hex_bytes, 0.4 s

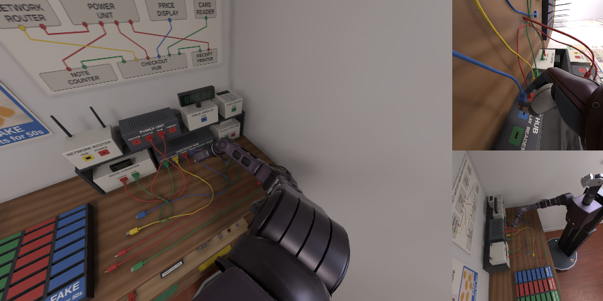R -140 569 514, -37 71 60, -86 -2 -51, 8, tips 12 24 104, 14 51 106, 6 38 53, -8 36 47, -18 35 43. Base. Head -52 45. Camera 622, 0 71 71, 100 0 0

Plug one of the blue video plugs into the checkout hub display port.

75F8189177DC7EB7C0FFF8057F2807801812806800800800800800800800800800800800800800800
